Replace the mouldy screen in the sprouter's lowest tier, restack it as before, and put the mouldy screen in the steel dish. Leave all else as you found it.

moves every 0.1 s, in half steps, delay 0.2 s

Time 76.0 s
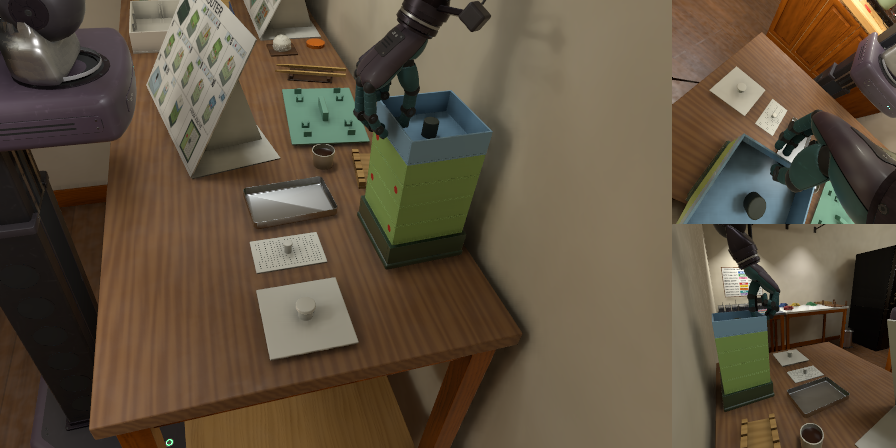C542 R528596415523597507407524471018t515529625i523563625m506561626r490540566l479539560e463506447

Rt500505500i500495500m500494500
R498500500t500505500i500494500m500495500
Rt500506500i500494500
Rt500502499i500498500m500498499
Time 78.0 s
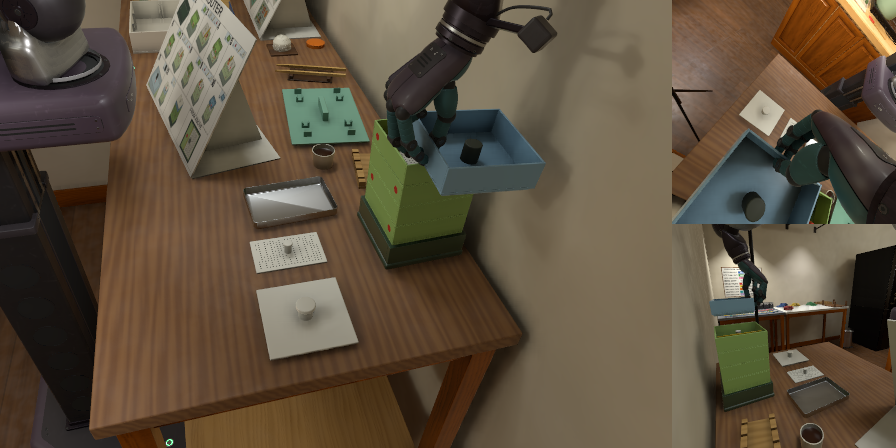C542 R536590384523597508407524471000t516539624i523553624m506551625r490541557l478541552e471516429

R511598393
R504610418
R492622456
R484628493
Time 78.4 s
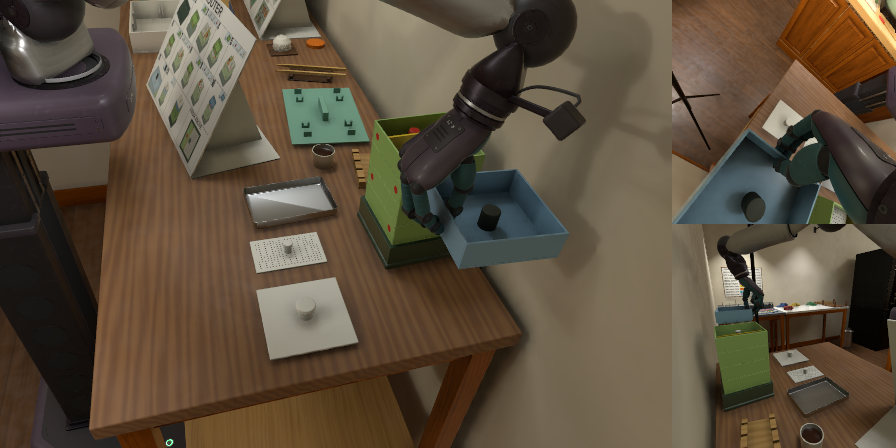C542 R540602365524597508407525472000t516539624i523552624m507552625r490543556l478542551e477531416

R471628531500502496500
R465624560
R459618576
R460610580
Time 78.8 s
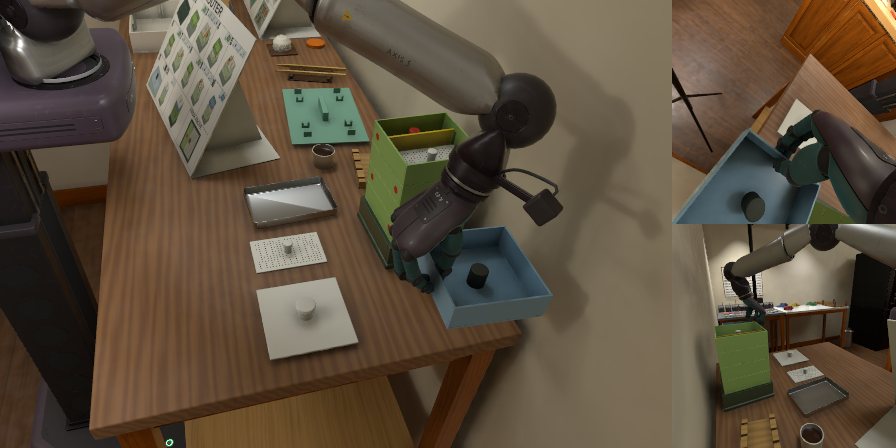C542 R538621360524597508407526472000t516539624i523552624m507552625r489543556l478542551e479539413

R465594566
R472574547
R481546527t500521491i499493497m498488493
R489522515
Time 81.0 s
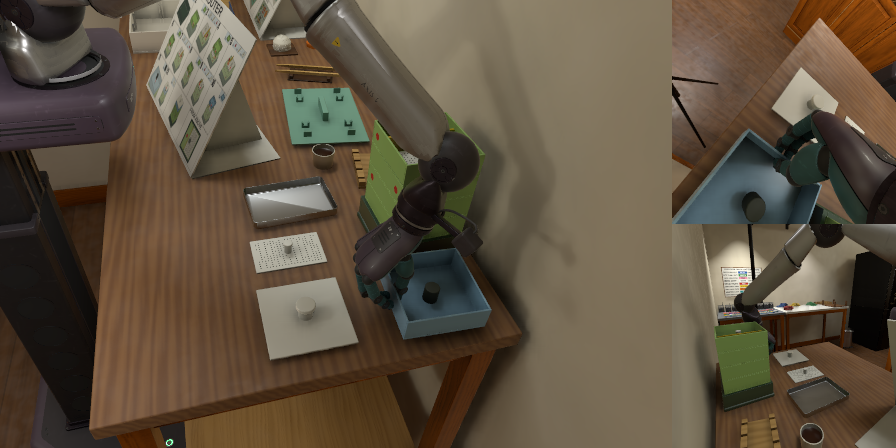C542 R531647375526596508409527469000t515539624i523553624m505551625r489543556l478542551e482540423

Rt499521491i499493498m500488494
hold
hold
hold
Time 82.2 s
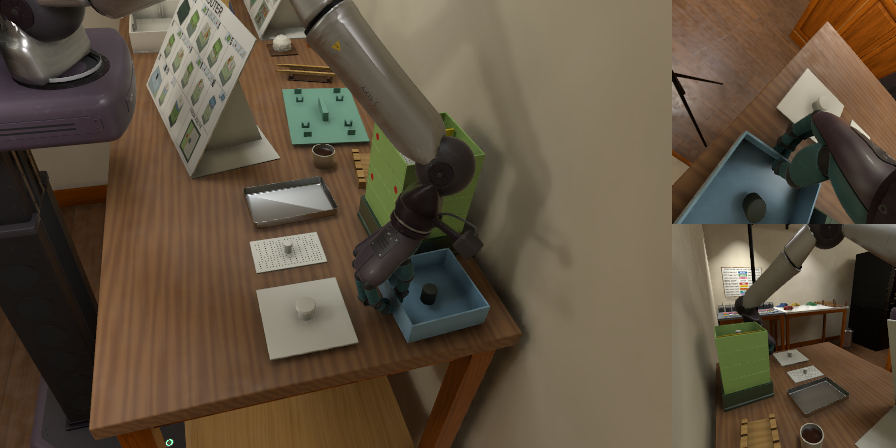C542 R531649375525596509410527465005t516535624i524555625m509555625r489543556l478542551e482540423

R496426504r500499504
R490404508m498499500r500501503l500500502
R483384517500502502500r500500502
R473368527500504502500r500500502e459406526
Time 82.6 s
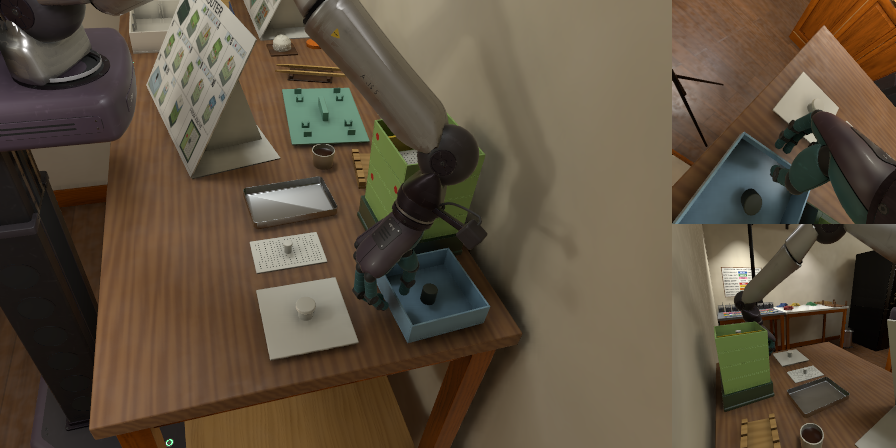C542 R531643375526596509410527465023t515528624i524565625m507566625r490541562l478540556e481537424

R470360539l501500502
R468358554500504502500r500500502
R473364569500504502500
R478372583500506504500r500499501l500499501
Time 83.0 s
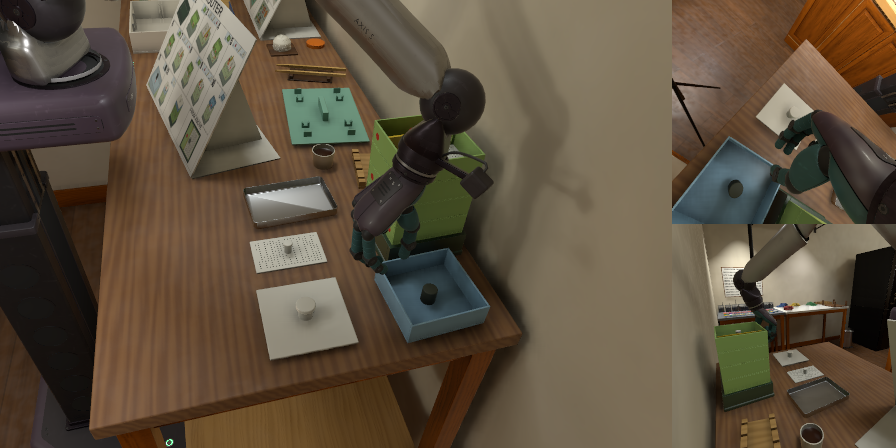C542 R528625378525596508410527466022t515528624i524565626m506565625r490541564l478540558e476523428

R487386599
R495404610500506504500
R506434622
R514462624502504502500
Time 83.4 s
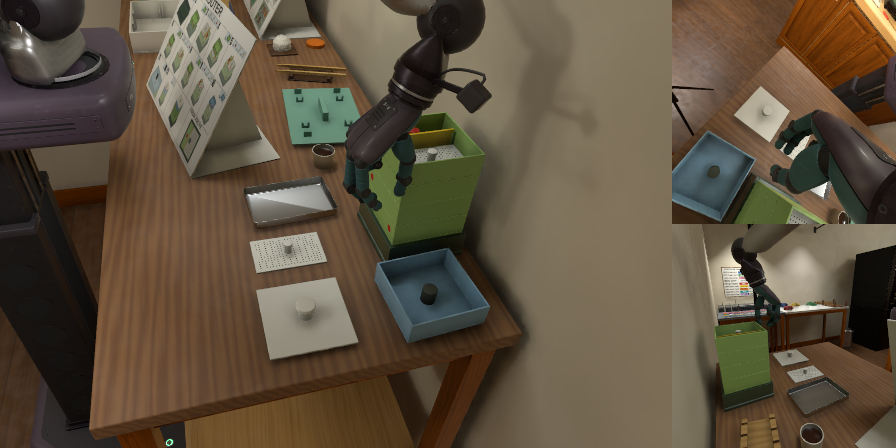C542 R525605390524597507409525468022t515528624i524565626m506565625r490540566l478539559e467510436

R515486609
R512500588
R507502556500502500500
hold
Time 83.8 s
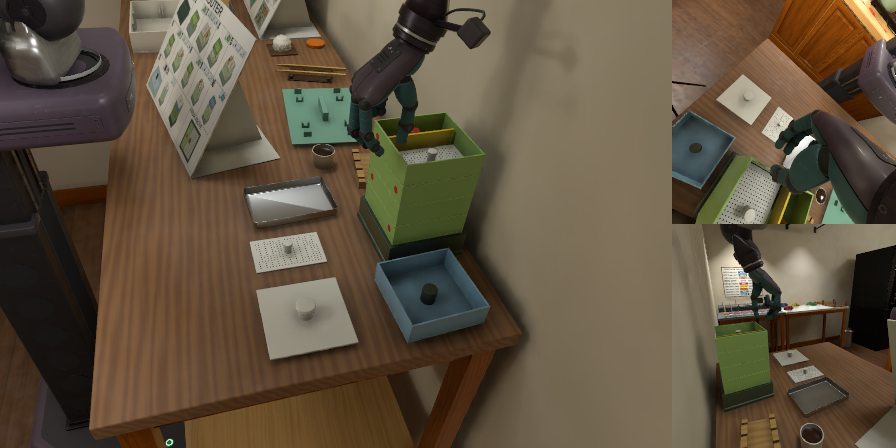C542 R527597408524597507408525470022t515528624i524565626m506565625r490540566l478539559e463506444

hold
hold
hold
R500514498t500504500i500494500m500496500
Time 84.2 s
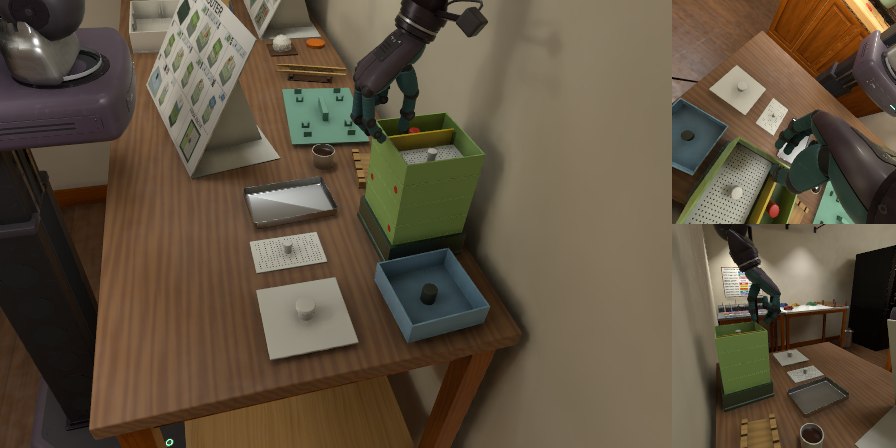C542 R528597415523597507407524471022t515528624i524565626m506565625r490540566l478539559e463506447

R500528498
R500542498i500494499m500496500
R498550498t500503500i500494499m500496500
R498548498t500503500i500495500m500496500
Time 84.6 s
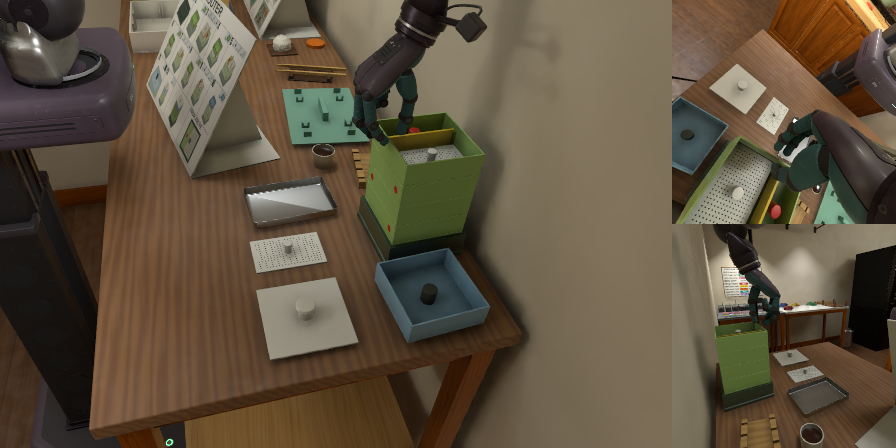C542 R528599415523597507407524471015t515531624i524560626m506562625r490540566l478539559e464507447

R496542498t499503500m500496500
R498528498t499503500i500496500m500495500
Rt500504500i500495500m500495500
Rt500504500m500495500
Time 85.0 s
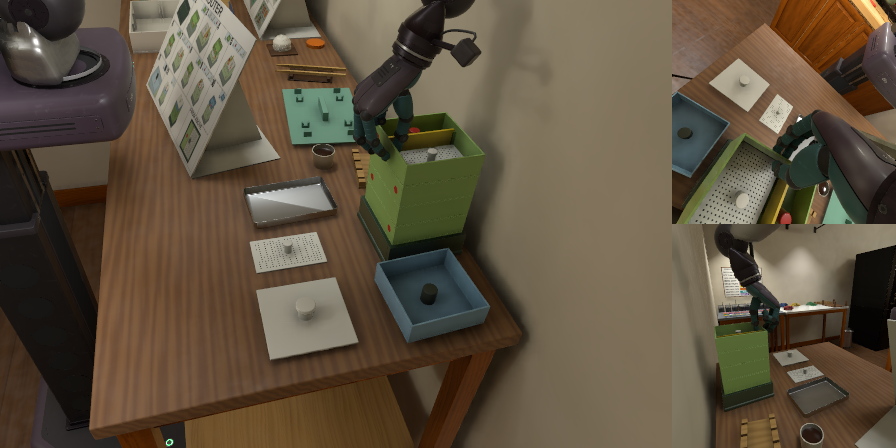C542 R528607415523597507407524471007t515534624i524555626m506557625r490540566l478539559e466509448

R498502500t500504500i499500500m500496500
Rt501504499i499497499m500499499
Rt501513495i498493497m500495497r500500498l501501498
Rt502521491i497489495m499492494r500500497
Rt502521491i497489495m499491495l501501497
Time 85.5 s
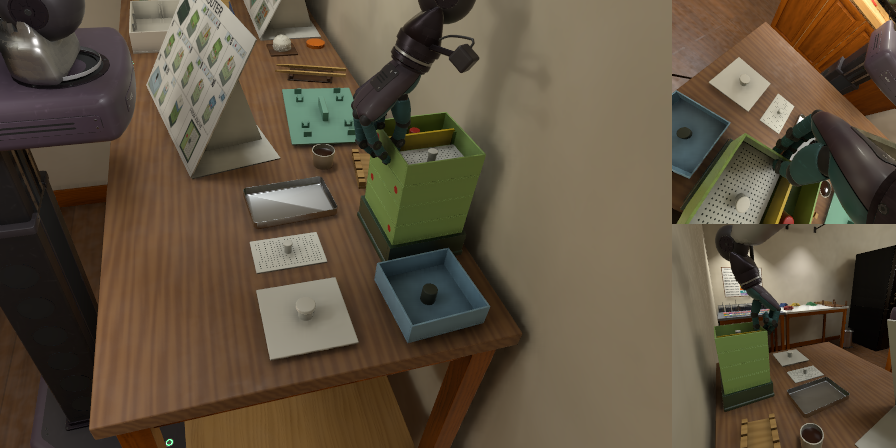C542 R528608415524597507407525471001t515537625i524553626m506553626r490540566l478539559e467510448

R498496500t502521491i497488495r500500497
R498480500r500500497l500500498
R498466498l500500498
R499458488m500491496r500500497l500500498
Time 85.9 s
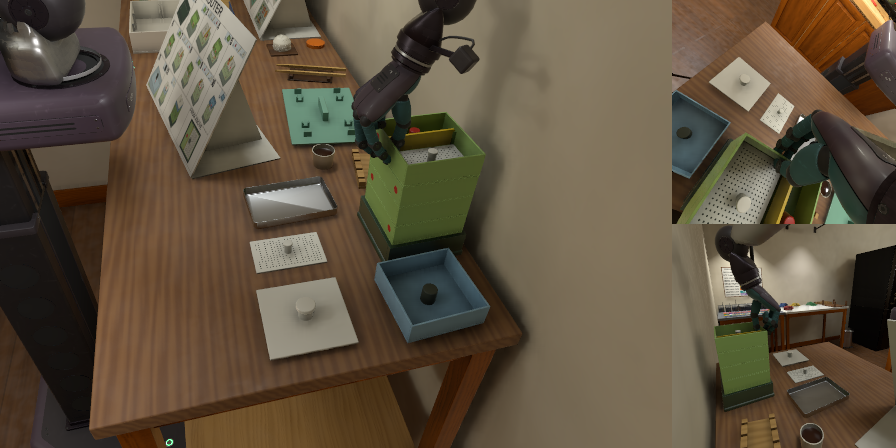C542 R528608415523597507407524471000t515538624i524551625m505552624r490540563l479540556e467510448

R503462472e495492478
R507468442502500498500r500501497l500501498
R514472409502500496500
R521478383502500494500
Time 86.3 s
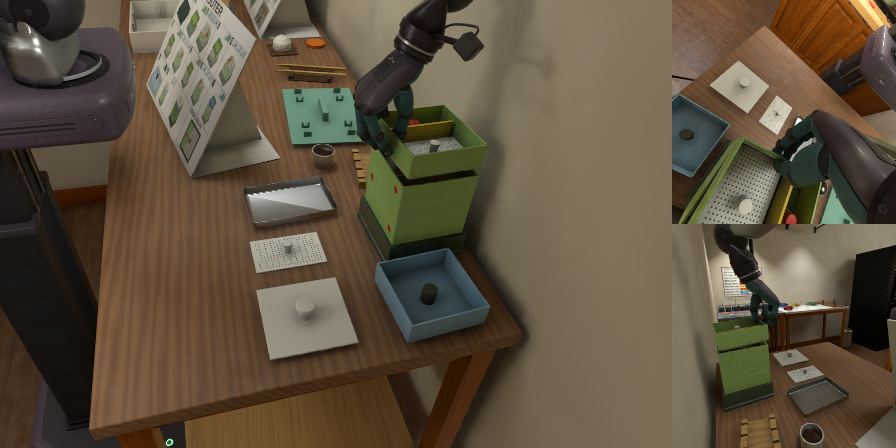C542 R528603414523597507407524471000t515538624i524551625m506552625r490540559l479540554e466509447

R524488365502500494500t503522491r500501498l500501498
R528504359502500492500
R530520358
R530538362502498492500r499502499
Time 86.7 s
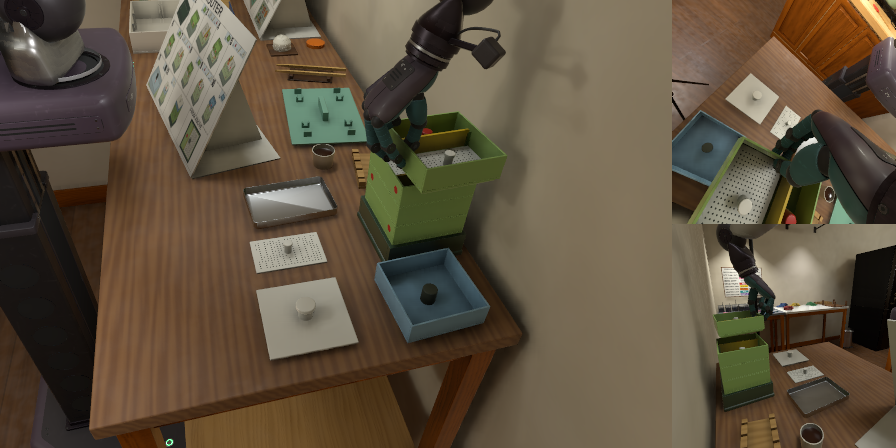C542 R531600399525597508408526471000t515538624i524551625m507552625r490541557l478541552e468511439

R528554373502498492500
R519568393
R508578422502500494500
R490590462502500494500
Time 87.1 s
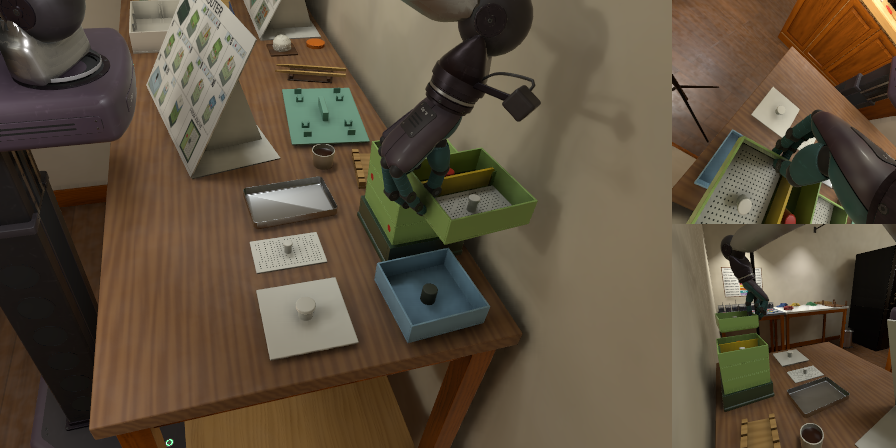C542 R536605377528596509409529471000t515538624i524551625m507552625r490543556l478542551e474520426

R476596501502500492500
R462602534502500492500
R454598552
R456586550502500494500
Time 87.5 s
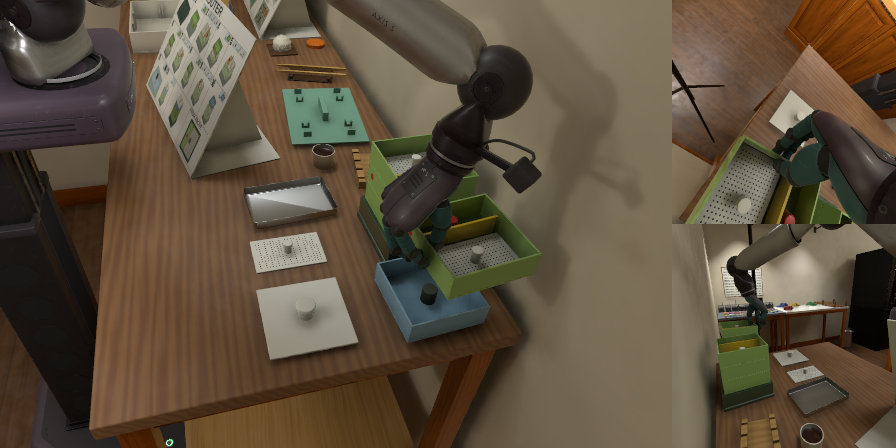C542 R537618368530595510410532471000t515538624i524551625m507552625r489543556l478542551e477528420

R464566538
R477542521
hold
hold
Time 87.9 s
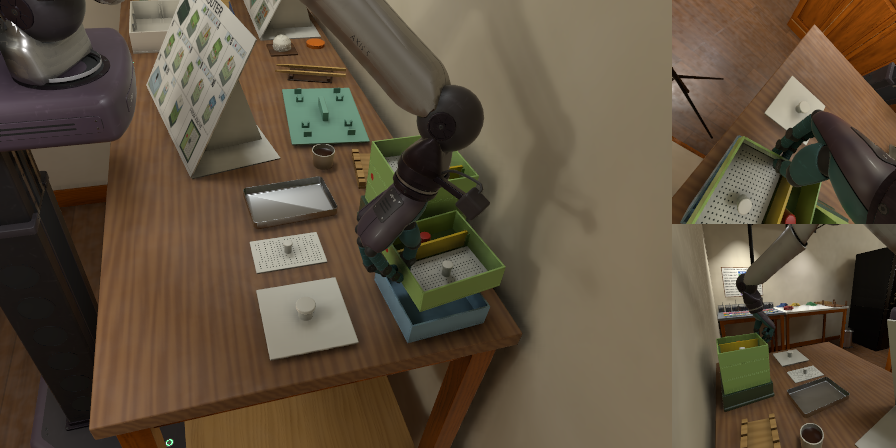C542 R531632375533594511411535472000t515538624i524551625m507552625r489543556l478542551e477527424

R496500502
hold
hold
R502498494506504500500
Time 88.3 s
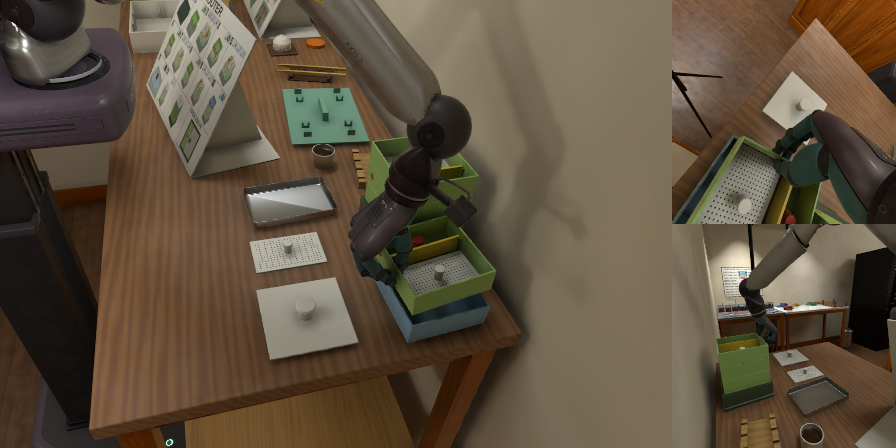C542 R530635376533594511411535472000t515538624i524551625m507552625r489543556l478542551e477527424

R504500490512508499500
R505504488512508499500
R502506492
R500510496
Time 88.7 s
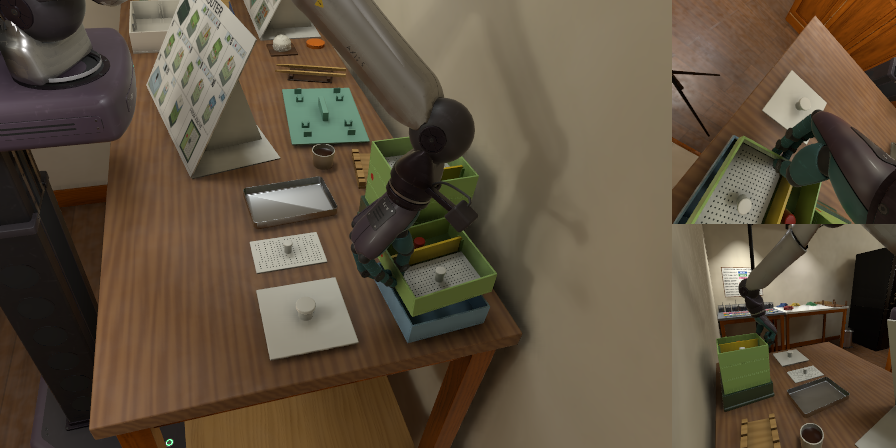C542 R530635376533593513410535475000t515538624i524551625m507552625r489543556l478542551e477528423

R496510498i497490496
R496508498498500500500
R496506496496500502500
R496504498492500504500
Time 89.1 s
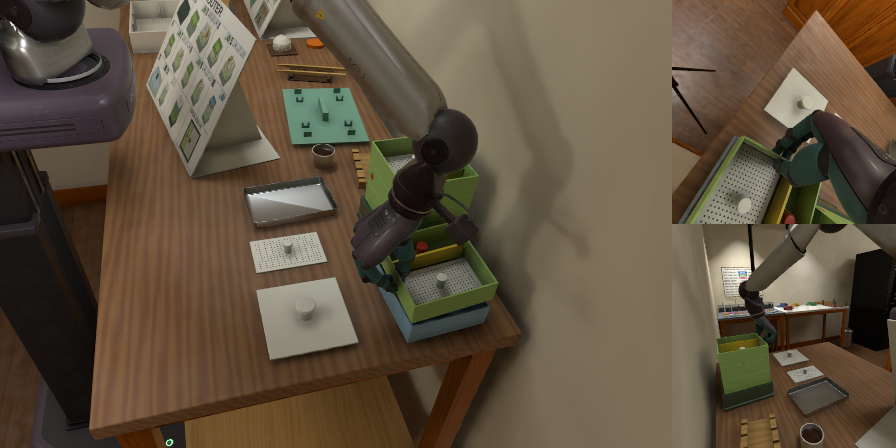C542 R531637375533593515410536477000t515538624i524551626m507552625r489543556l478542551e478530420

R498504502490502504500
R500502506488502509500
R502502508491500512500
hold
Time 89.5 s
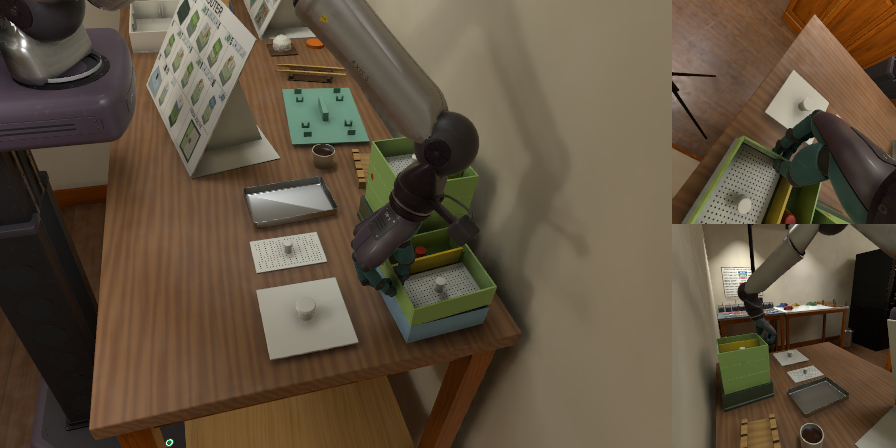C542 R530638374531594511409533476000t515538624i524551626m507552625r489543556l478542551e479532421

R500498502496500506500
hold
hold
hold
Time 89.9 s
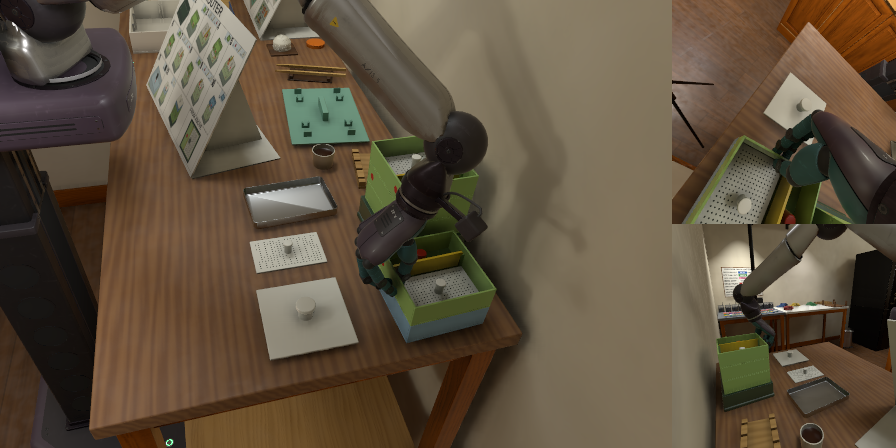C542 R531639375526596508407527475000t515538624i524551626m507552625r489543556l478542551e480535423

R498498500500500500500t502517494i498492497m499493497
Rt501506498i499497499m500498499
R498496500t500499500i500501500m500501500
R498494500t500497500i500503500m500503500
Rt500495500i501507501m500505500
R498490500t500489500i500514499m500513500r500498504l501498504
R498476502t500492500i499513500m500511500r500499503l500499503
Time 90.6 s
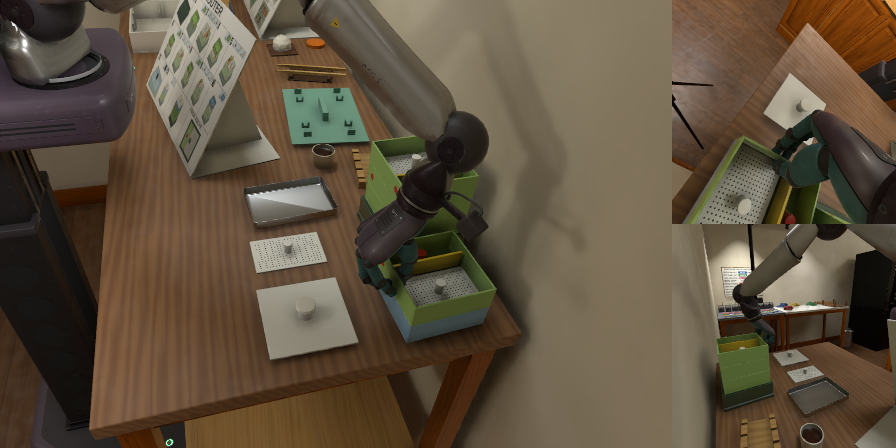C542 R531639375525596507407526475003t515536624i524553626m507554625r489543556l478542551e481535424

R498460502t500497500i499507499m500507500r500498507l501498506
R498448502r500500504l500499503
R496444504r500500504l500500503
R495442512r500500502l500500502
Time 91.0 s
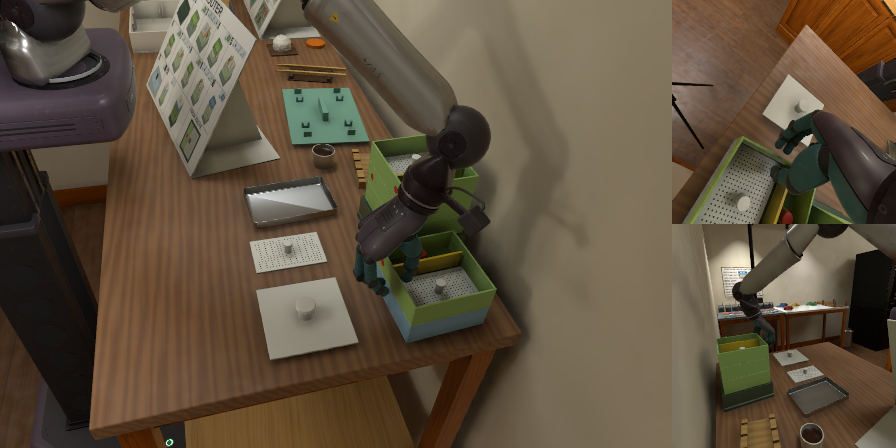C542 R531636375525596507407527475024t515527624i524566626m507565625r490542560l478540554e480534424

R493438526r500500502
R490424545500498502500r500500502e475444527
R489408561l501500501
R488400579500496502500r500499501
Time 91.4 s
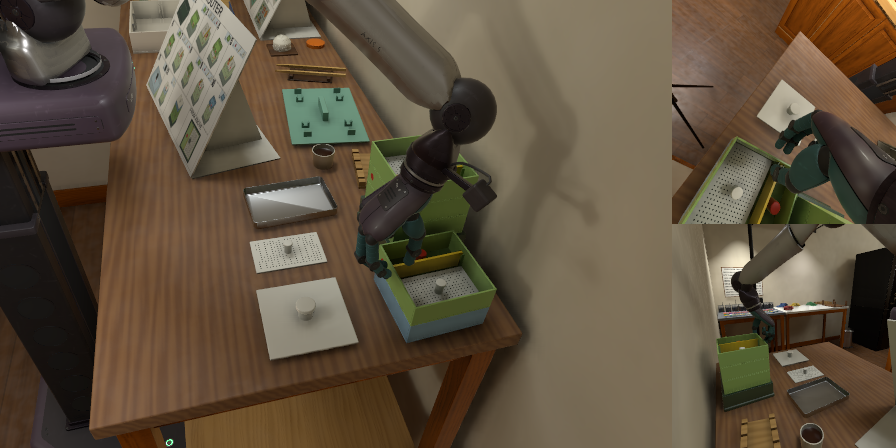C542 R531628376526596507407527475022t515528624i524565625m507565625r490541564l478540558e478528426

R490402593
R493416608498496502500r500499501
R495434618
R494462622
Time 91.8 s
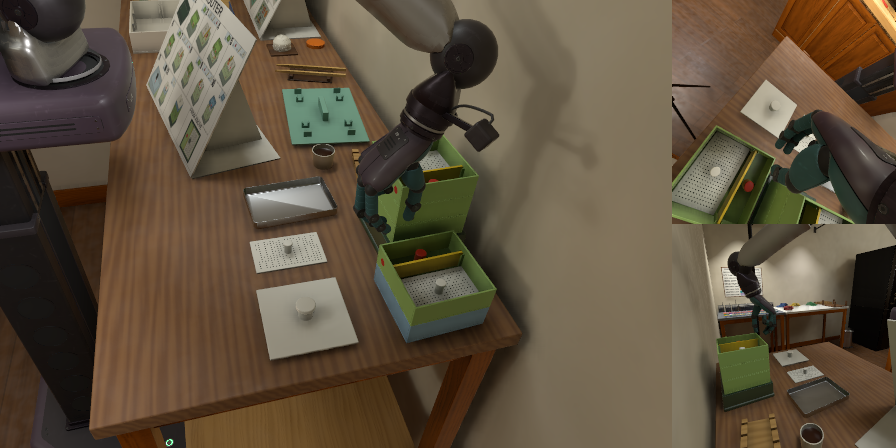C542 R529613387525597508407526474022t515528624i524565625m507565625r490541565l479539559e473517432

R491484619500498502500
R491502601500498502500
R492508576
R494508548
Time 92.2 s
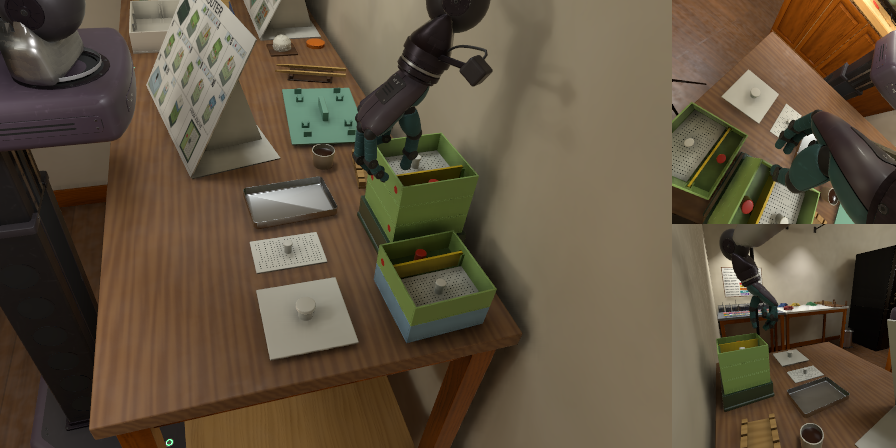C542 R529606405524597507407525472022t515528624i524565625m507565625r490540566l479540559e468511442

hold
hold
hold
hold
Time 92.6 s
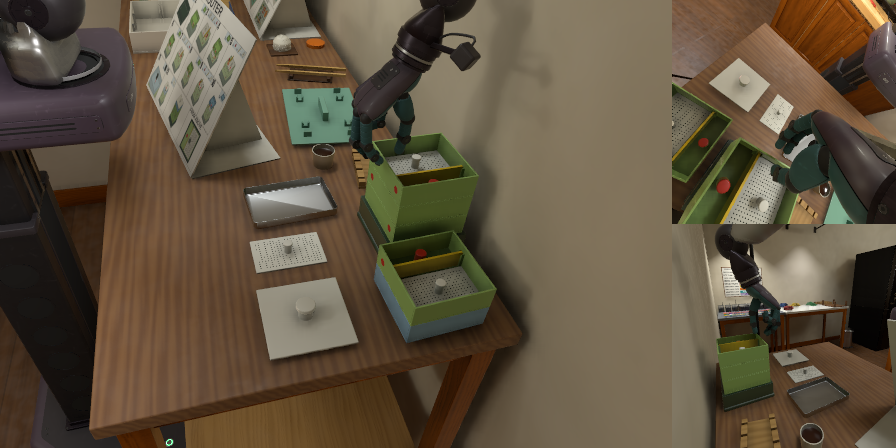C542 R528607415523597507407524471022t515528624i524565625m507565625r490540566l479540559e466510447

R498512500t500505500i500496500m500496500
R498526498
R498542498i500496500m500496500
R498550498t500504500i500496500m500495500
R498550500t500504500i500496500
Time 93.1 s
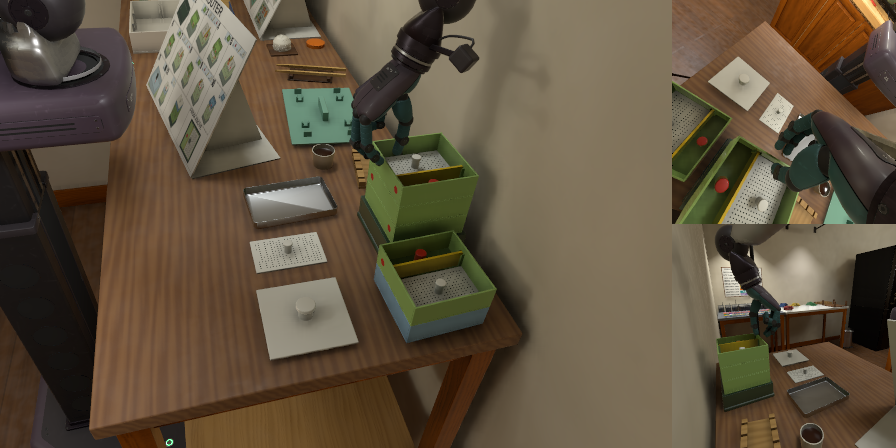C542 R528608415523597507407524471016t515532624i524562625m507563625r490540566l479540559e467510447

R498542500t500504500i500496500m500495500
R496528500t500504500i500495500m500495500
Rt500504500i500495500m500495500
Rt500504500i500495500m500495500
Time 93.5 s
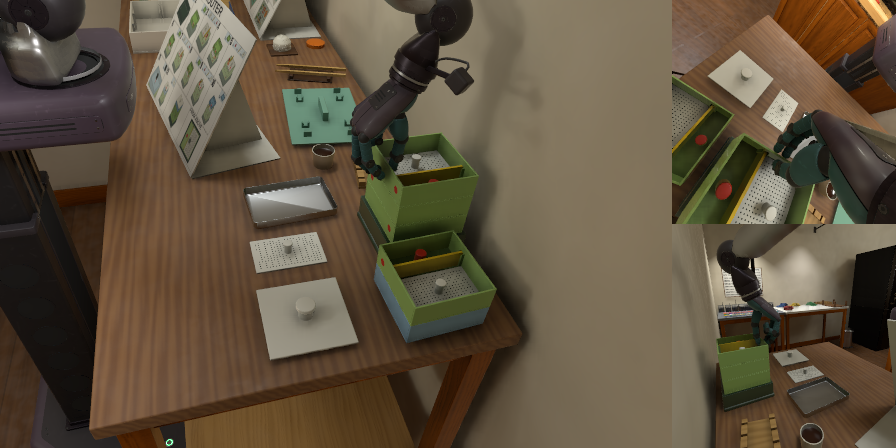C542 R528616415523597507407524471006t515536624i524558625m507557625r490540566l479540559e470514447

Rt500501500i500498500m499500500
R498500498t501510496i499497498m499497498r500500499
Rt502519493i498494497m499494496r500500497l500500497
Rt503524490i498491496m499490495
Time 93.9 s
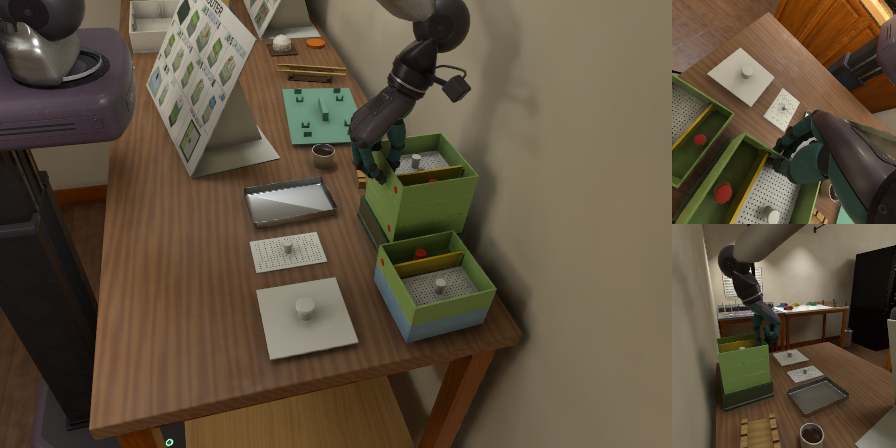C542 R528618415523597507407524471001t515537625i524553626m506554625r490540566l479540559e470514448

Rt503522491i498491496r500500497l501500497
Ri498490496r500500497l501501498
Rl501501498
R498500498r500500497l500500498
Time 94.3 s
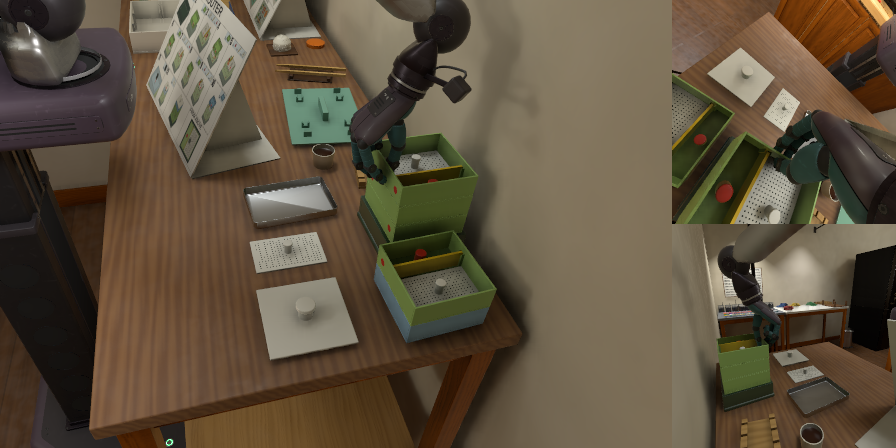C542 R528618415523597507407524471000t515540624i524553625m505553625r490540563l479540556e470515447

Rl500500498
Rr500501497l500500498
hold
Rt502522490r500501498l500501498
hold
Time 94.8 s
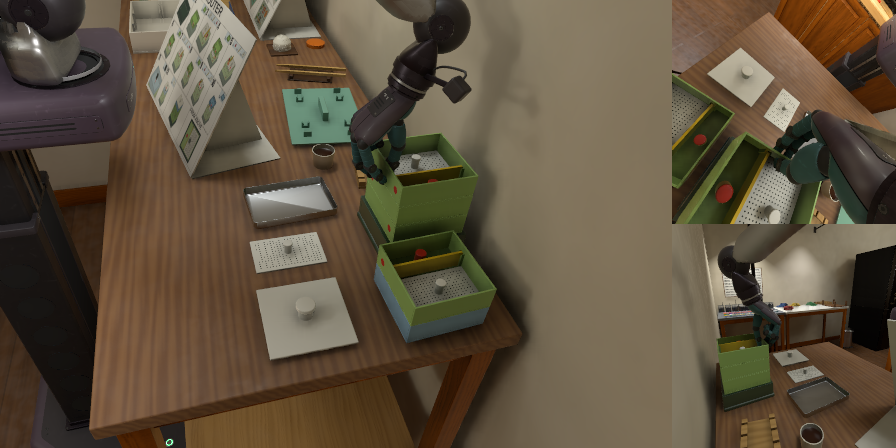C542 R528618415523597507407524471000t515539624i524552625m505553625r490540559l479540553e470515447

R498500498r500501498
hold
R498490498
R498472498r500502499
R498452492
R501436482500498498500
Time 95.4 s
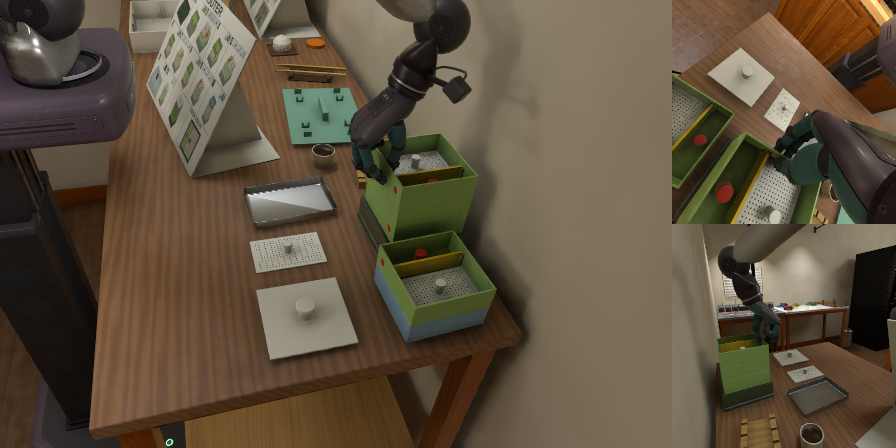C542 R528618415523597507407524471000t515539624i524552625m505553625r490542556l478541551e470515447

R502430456502498496500
R504428424502498494500
R505430392502500492500
R504436370502500492500
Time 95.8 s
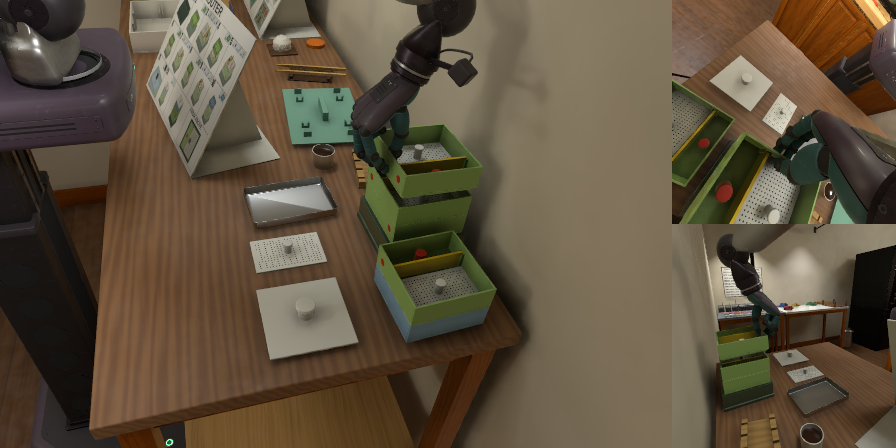C542 R528610413523597507408524471000t515539624i524553625m505553625r490543556l478541551e468511447

R502452368502500492500
R500474378502498494500e505508432
R499510398502498494500
R500550414502498492500
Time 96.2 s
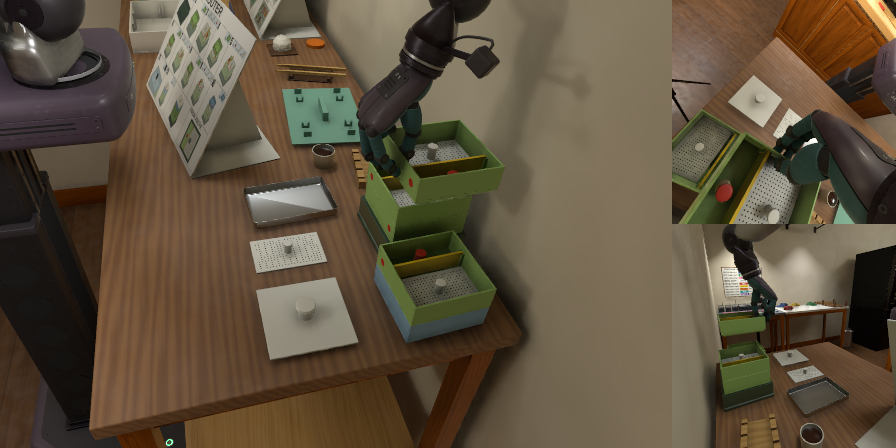C542 R529600395527596508408528471000t515539624i524553625m505553625r490543556l478541551e467510438

R499590434502500492500
R498618452502500492500
R497620470502500492500
R495606482
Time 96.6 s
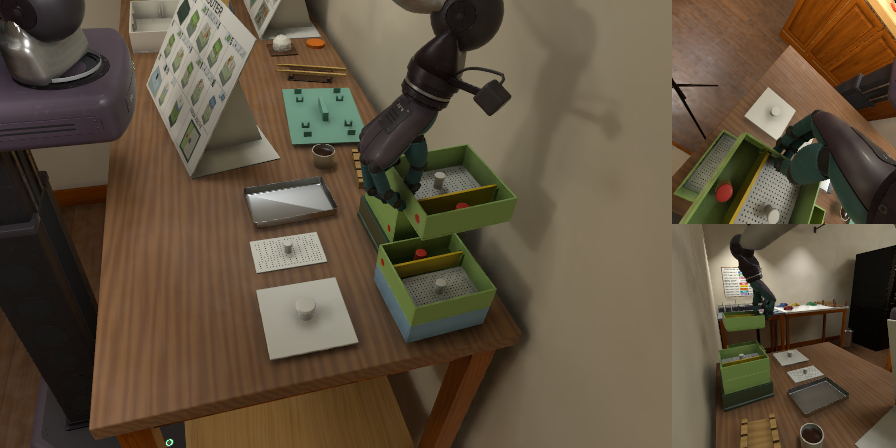C542 R530605381529595510410531471000t515539624i524553625m505553625r490543556l478541551e469513429

R496574490502500494500
R496542496
hold
hold
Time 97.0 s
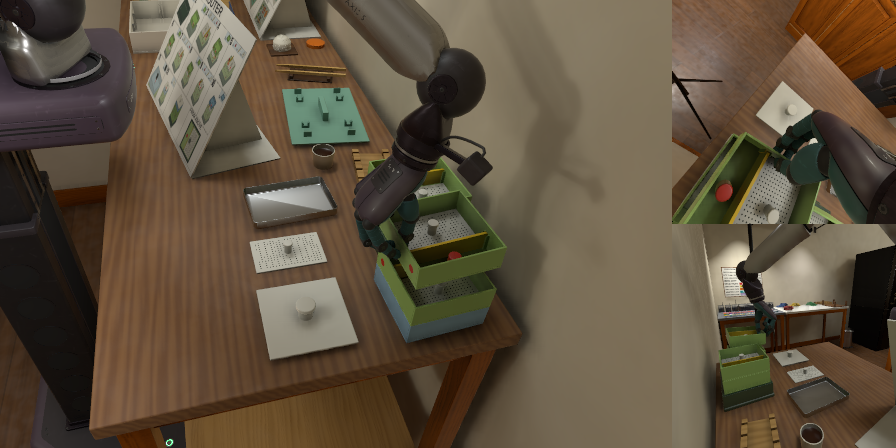C542 R530623377532594510411534471000t515539624i524553625m505553625r490543556l478541551e474521426

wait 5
R498496502
hold
hold
R502498496506498498500
R504500492510498498500
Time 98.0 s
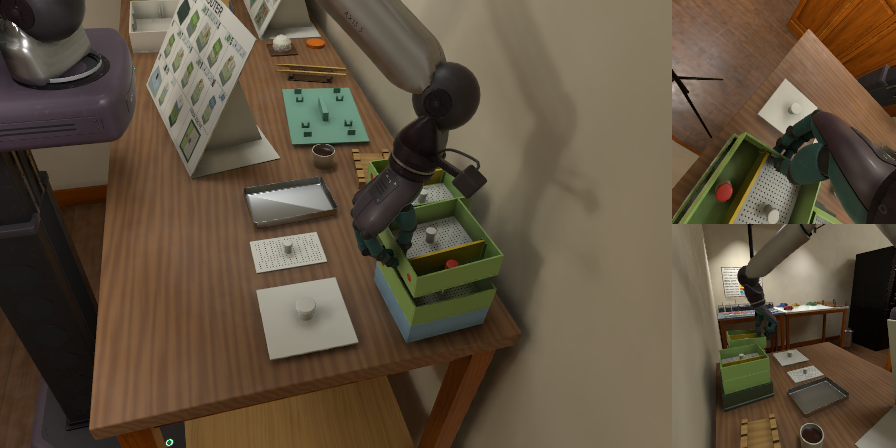C542 R530625377533594511411535471000t515539624i524553625m505553625r490543556l478541551e474522426

R504504490510498500500
R504506492t502522491i497489495m500490495
R500510496
R498510500
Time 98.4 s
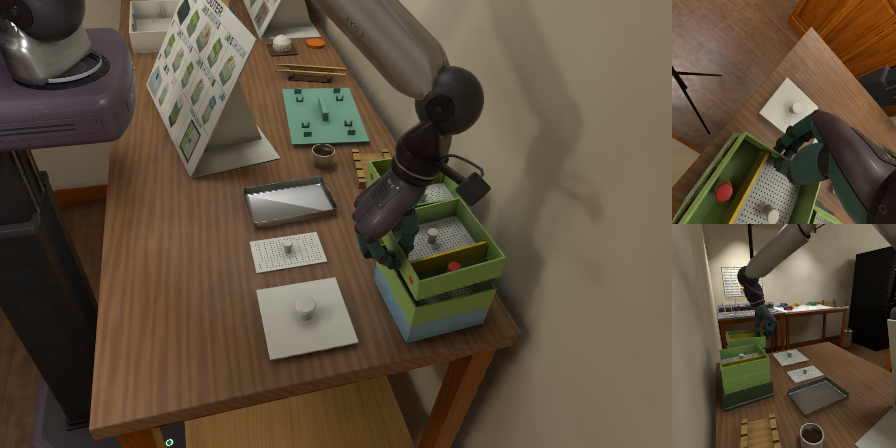C542 R531626375533593515411536472000t515539624i524553625m505553625r490543556l478541551e475523423

R496508498498500500500
R496506496496500500500
R496504498492500502500
R498504502490500504500
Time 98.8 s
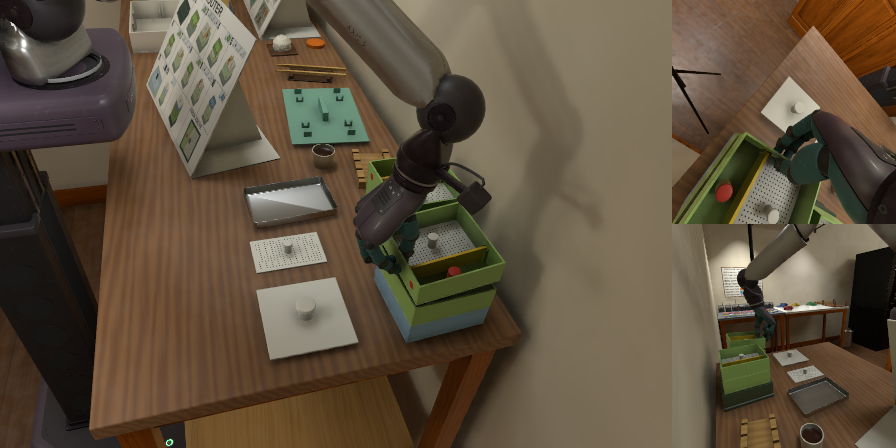C542 R531627375532593515411535472000t515539624i523552625m505553625r490543556l478541551e475524422

R500504506490500508500
R502502506491500512500
R502500504492500510500
hold
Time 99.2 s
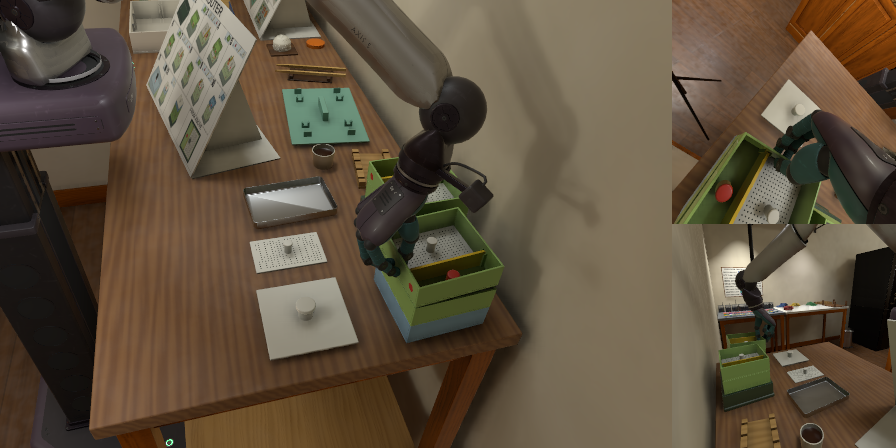C542 R531629375529595511410531470000t515539624i523552625m505553625r490543556l478541551e476526424

R498498502
R496496502500500500500
hold
hold
R498498500500500500500t501517494i498492497m500493497
